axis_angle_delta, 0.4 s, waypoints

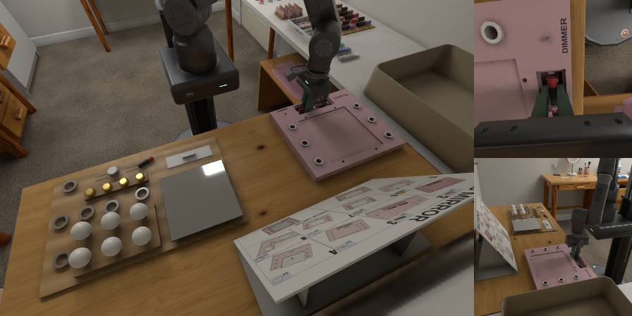R 388 285 30, 0 0 -100, -100 -1 0, 13. Base. Camera 858 -136 553, -56 19 -81, 36 93 -3

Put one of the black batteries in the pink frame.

position: 0.0 0.1 -0.7; rotation: 0.69 -0.69 0.20 0.1; gripper: 0.0
base: 0.0 0.0 0.0
